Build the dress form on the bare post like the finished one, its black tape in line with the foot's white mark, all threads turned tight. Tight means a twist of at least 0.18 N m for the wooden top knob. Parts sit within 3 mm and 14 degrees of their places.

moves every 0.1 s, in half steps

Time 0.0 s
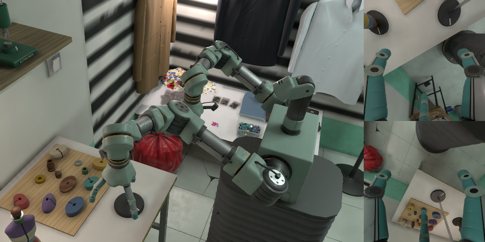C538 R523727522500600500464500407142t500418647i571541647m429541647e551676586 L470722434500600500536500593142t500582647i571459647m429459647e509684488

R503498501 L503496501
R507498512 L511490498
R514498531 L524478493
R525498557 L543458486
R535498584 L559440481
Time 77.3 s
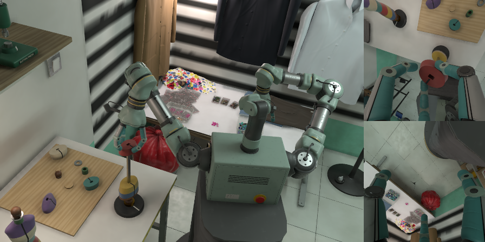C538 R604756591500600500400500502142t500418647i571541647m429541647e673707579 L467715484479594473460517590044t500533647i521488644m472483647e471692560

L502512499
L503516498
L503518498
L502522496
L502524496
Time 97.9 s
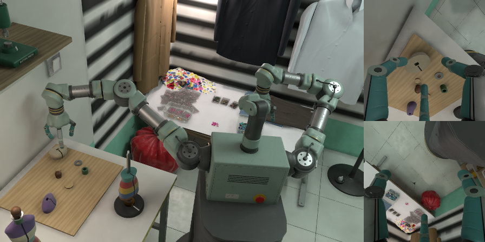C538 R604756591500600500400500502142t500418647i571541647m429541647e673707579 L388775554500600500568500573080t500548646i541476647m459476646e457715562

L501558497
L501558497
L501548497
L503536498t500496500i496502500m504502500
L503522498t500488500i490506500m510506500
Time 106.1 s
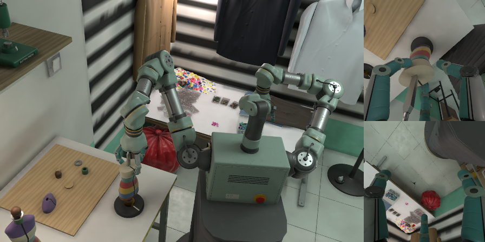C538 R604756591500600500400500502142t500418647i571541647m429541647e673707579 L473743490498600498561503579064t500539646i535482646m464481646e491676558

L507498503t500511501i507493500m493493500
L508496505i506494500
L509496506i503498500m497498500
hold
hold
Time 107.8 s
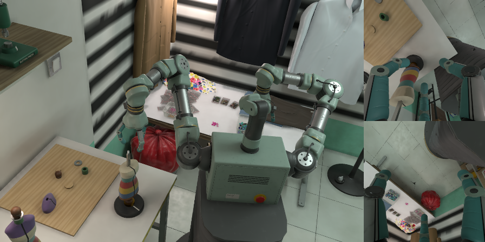C538 R604757591500600500400500502142t500418647i571541647m429541647e673707579 L470742521499600497551503586071t500544647i537478647m463478647e507691580

L396544537504478500500
L389544502504478502500
L386544474504478502500
L388542454504478502500
L390542443503478501500
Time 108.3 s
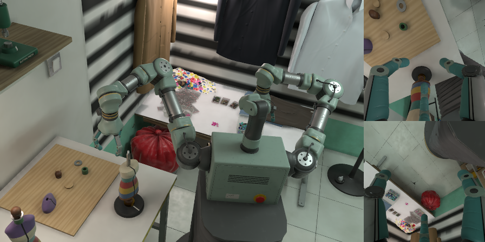C538 R604756591500600500400500502142t500418647i571541647m429541647e673707579 L446752519500600499536501593072t500544647i538478647m462478647e490695577

L394542438501478502500
L399544438501478502500
L400544437501478502500
L402546435501478502500
L402546435501478502500
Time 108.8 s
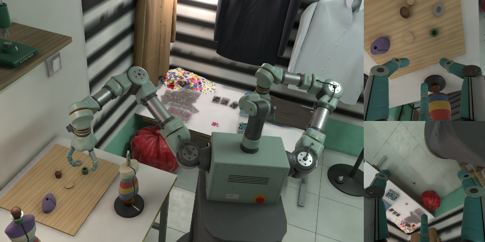C538 R604756591500600500400500502142t500418647i571541647m429541647e673707579 L423762506500600499519501598072t500544647i538478647m462478647e467699563

L402546435501478502500
L404546434501478502500
L404546434501478502500
L404546434501478502500
L408544437500480500500
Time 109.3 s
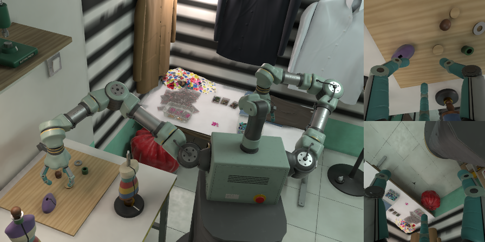C538 R604756591500600500400500502142t500418647i571541647m429541647e673707579 L401773492501600500503500600072t500544647i538478647m462478647e450707545

L423536446500484500500
L443526460
L468514478499496503500
hold
hold
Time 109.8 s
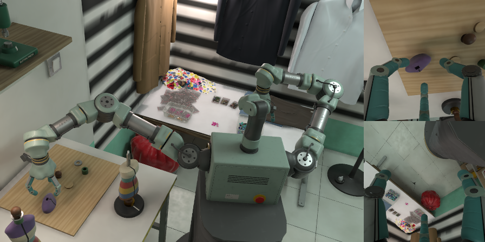C538 R604756591500600500400500502142t500418647i571541647m429541647e673707579 L392778486501600500497500600072t500544647i538478647m462478647e443713533

hold
hold
L501520497
L502542496
L502558496
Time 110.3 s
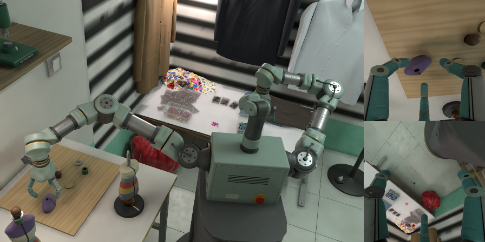C538 R604757591500600500400500502142t500418647i571541647m429541647e673707579 L392783486500600500497500600072t500544647i538478647m462478647e442715533

L502558496501500502500
L501548497
L502536496t500496500i496502500m504502500
L502522499t500488500i490506500m510506500
L502512499t500496499i495503499m505503499
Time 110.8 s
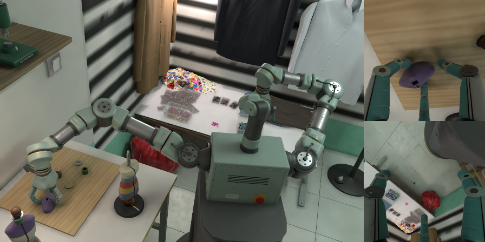C538 R604756591500600500400500502142t500418647i571541647m429541647e673707579 L391792486500600500497500600059t500537647i533481647m467481647e441719533

L502506499t500498500i498501500m502501500
Lt500499500i499501500m501501500
Lt500494499i494504499m506504499
Lt500491498i490506497m510506497
Lt500499500i499500500m501500500
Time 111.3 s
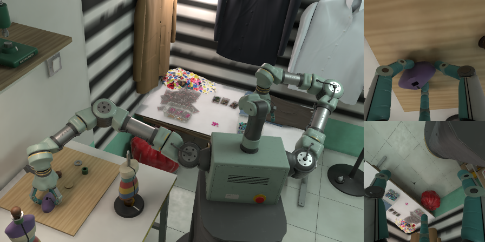C538 R604756591500600500400500502142t500418647i571541647m429541647e673707579 L391793486500600500497500600050t500531645i530485646m470485646e441720533

Lt500499500i496501499m504501499
Lt500497500i492503498m508503498
Lt500496499
L502496499t500495499i490504498m510504498
Lt500496499
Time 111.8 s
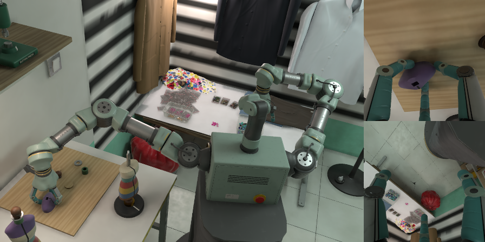C538 R604756591500600500400500502142t500418647i571541647m429541647e673707579 L391793486500600500497500600049t500530646i529485646m470485646e441720533

L503494501
Lt500497499
Li492503498m508503498
Lt500499500i493502498m507502498
hold
Li494501498m506501498
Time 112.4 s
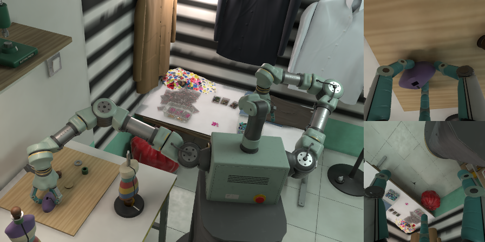C538 R604756591500600500400500502142t500418647i571541647m429541647e673707579 L392793486500600500497500600049t500531646i529485647m471485647e441720534

L502492499t500499500
L502480499
L503462498t500498499i493502498m507502498
L506440499500502500500t500497499i492503498m508502498
L521420499500506500500i491503498m509502498
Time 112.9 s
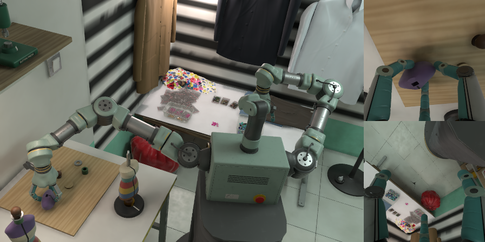C538 R604756591500600500400500502142t500418647i571541647m429541647e673707579 L392787486500600500497500600049t500531646i529485646m470485646e442717534

L538404500500514500500t500497499m510503498
L557394501500520500500
L571394501500524500500
L579396503500524500500
L584400503499524498500m509502498
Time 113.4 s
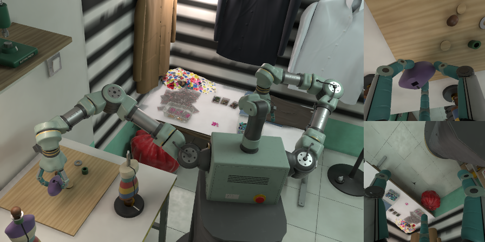C538 R604757591500600500400500502142t500418647i571541647m429541647e673707579 L402768487499600500509500600048t500530646i529485646m471485647e449705540

L584402503499524498500t500498500i492502498m508502498
L585404502499524498500
L586404504500522500500t500499500
L588406503500522500500i493502499m507501498e558442523
L588406503500524500500t500500499i494501499m506501498
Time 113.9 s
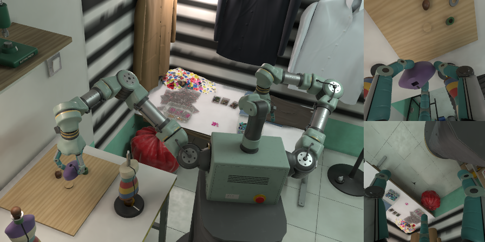C538 R604757591500600500400500502142t500418647i571541647m429541647e673707579 L422745488499600500528501596049t500531646i529485646m471485647e460693546

L590408501499524498500i495501499
L591408503499524498500m505500499
L592410505499522498500t500498500i491502498m508502498
L594412504499524498500t500497499i490503497m509503497
L595414503499524498500t500497500m510503497
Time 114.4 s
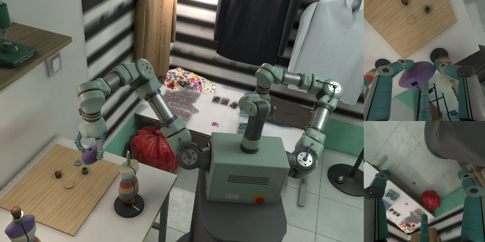C538 R604756591500600500400500502142t500418647i571541647m429541647e673707579 L441726489499600499545501589049t500531645i529485647m471484646e474681549

L600420502499524498500
L607430503500522500500
L608448504500520500500
L601470504500518500500m509502498
L585490505501514497500t500498500i492502498m508502498
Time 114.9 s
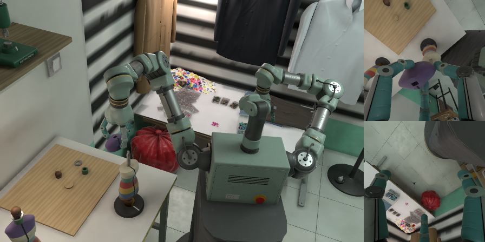C538 R604756591500600500400500502142t500418647i571541647m429541647e673707579 L464713490499600499559502580048t500530646i529485646m471485646e488674552

L564500501t500499500m508501498
L539502499i493501498m507501498
L520500497t500500499i494501499
Li495501499m506500499
L503498498
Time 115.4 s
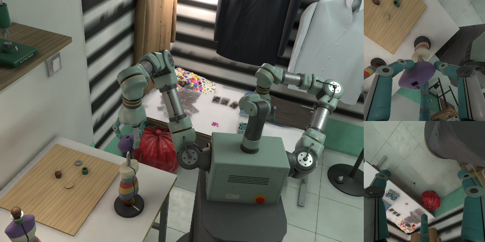C538 R604757591500600500400500502142t500418647i571541647m429541647e673707579 L472713490500600499562501578049t500531646i529484647m471484646e491673554

Lt500498500i491502498m508502498
Lt500497499i490503497m510503497
Lt500497500
Li490503497
L500500496
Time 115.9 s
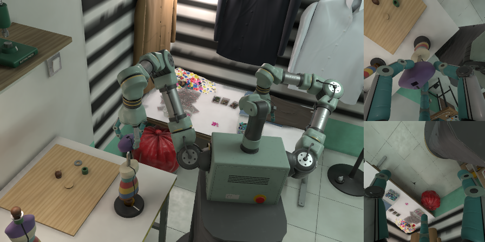C538 R604756591500600500400500502142t500418647i571541647m429541647e673707579 L473713491500600499562501578048t500530646i529485646m471484646e491674554

hold
Lt500499500i491502498m508502498
Li492501498
Lt500500499i493501498m507501498
Li494501499m506501499
L503500498t500501500i494500499
